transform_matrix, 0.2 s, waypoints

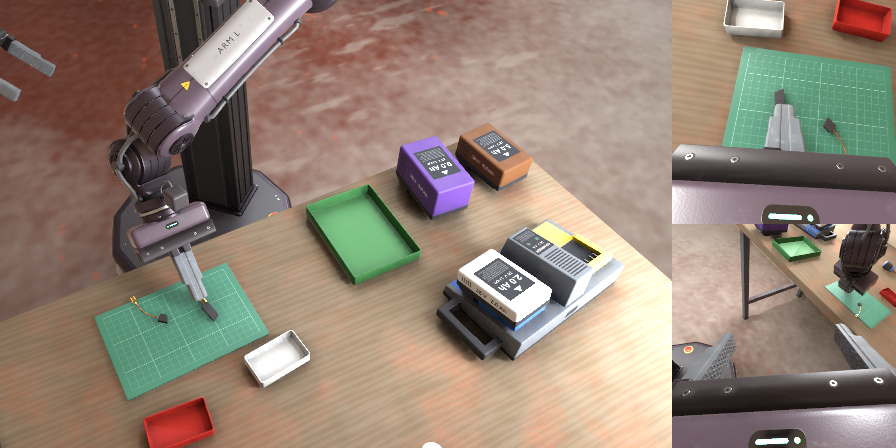R 379 -38 177, -7 88 -48, 93 23 28, 110. L 574 334 31, 41 53 -74, 79 -61 0, 0. Camera 1030 656 783, -65 -17 -74, -31 95 5
right matrix: -0.358 0.931 -0.069 0.379 0.425 0.228 0.876 -0.038 0.832 0.285 -0.477 0.177; gripper: 0.110
left matrix: 0.457 0.789 0.410 0.574 0.584 -0.614 0.531 0.334 0.671 -0.003 -0.742 0.031; gripper: 0.000

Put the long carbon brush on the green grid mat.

right matrix: -0.359 0.931 -0.068 0.379 0.425 0.228 0.876 -0.038 0.831 0.285 -0.477 0.177
left matrix: 0.456 0.789 0.411 0.574 0.585 -0.614 0.530 0.330 0.670 -0.001 -0.742 0.029; gripper: 0.012
